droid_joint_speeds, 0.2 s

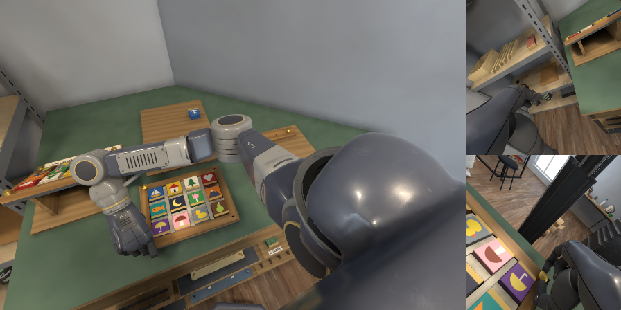R joints 13 69 -87 70 106 -103 -112, 370 -31 24, -7 0 -100, -99 14 7, 6, tips 17 32 107, 18 61 109, 6 45 63, -10 43 56, -22 42 51. L joints 88 63 -54 126 69 -99 20, 373 342 204, 0 0 -100, -100 0 0, 96, tips 15 12 123, 21 -106 124, 4 -106 125, -13 -107 122, -28 -104 102. Torso joints 582. Base. Head -43 49. Camera 91 -51 590, 48 -45 -75, -68 -73 0

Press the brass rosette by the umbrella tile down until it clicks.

[-0.01, 0.00, 0.00, 0.00, 0.00, 0.00, 0.01, 1.00, 0.000, 0.000, 0.000, 0.000, 0.000, 0.000, 0.000, 0.000, 0.000, 0.001, 0.002, 0.005, 0.000, 0.000, 0.000, 0.01, -0.01, 0.00, 0.00, 0.00, 0.00, -0.01, 0.00, 0.000, 0.000, 0.000, 0.000, 0.000, 0.000, 0.000, 0.000, 0.000, 0.000, 0.000, 0.000, 0.000, 0.000, 0.000, 0.001, 0.000, 0.000, 0.00, 0.00, 0.00]
